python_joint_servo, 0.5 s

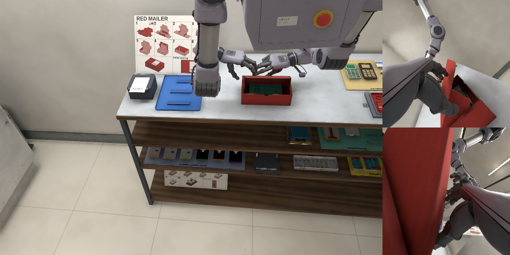R joints 12 -5 62 74 -95 -135, 384 16 86, 17 75 -65, -50 63 60, 96, tips 15 -10 124, 26 103 125, 5 104 125, -11 40 66, -27 38 59. L joints -5 6 103 74 -103 -94, 306 96 145, -4 -51 -86, 27 82 -50, 74, tips 15 -3 124, 25 -92 125, 5 -91 125, -11 -40 66, -27 -37 60. Torso joints 673. Base. Camera -842 209 987, 70 10 -71, 5 -99 -9
right.servo_j([0.216, -0.087, 1.086, 1.296, -1.655, -2.362])
right.gripper.move(0.096)
right.move_thumb(0.015, -0.010, 0.124)
right.move_index(0.026, 0.103, 0.125)
right.move_middle(0.005, 0.104, 0.125)
right.move_ring(-0.011, 0.040, 0.066)
right.move_little(-0.027, 0.038, 0.059)
left.servo_j([-0.095, 0.103, 1.790, 1.293, -1.791, -1.640])
left.gripper.move(0.074)
left.move_thumb(0.015, -0.003, 0.124)
left.move_index(0.025, -0.092, 0.125)
left.move_middle(0.005, -0.091, 0.125)
left.move_ring(-0.011, -0.040, 0.066)
left.move_little(-0.027, -0.037, 0.060)
torso.move(0.673)
base.move(0.000, 0.000, 0.000)

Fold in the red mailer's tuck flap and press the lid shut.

right.servo_j([0.190, -0.105, 1.134, 1.225, -1.650, -2.397])
right.move_thumb(0.015, -0.009, 0.124)
right.move_middle(0.005, 0.103, 0.125)
left.servo_j([-0.218, 0.197, 1.838, 1.494, -1.587, -1.421])
left.gripper.move(0.084)
left.move_thumb(0.015, 0.003, 0.124)
left.move_index(0.025, -0.096, 0.125)
left.move_middle(0.005, -0.096, 0.125)
